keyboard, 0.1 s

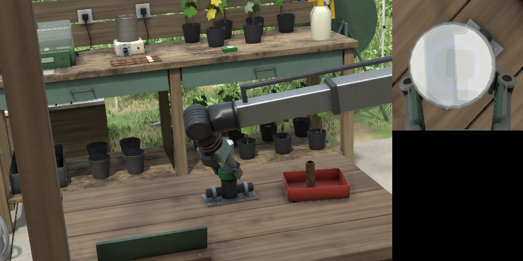R 41 688 1705, 33 81 48, 83 0 -56, 57. Base. Camera 770, -2 31 95, 100 7 0

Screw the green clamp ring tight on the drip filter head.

> w1 e2 x10
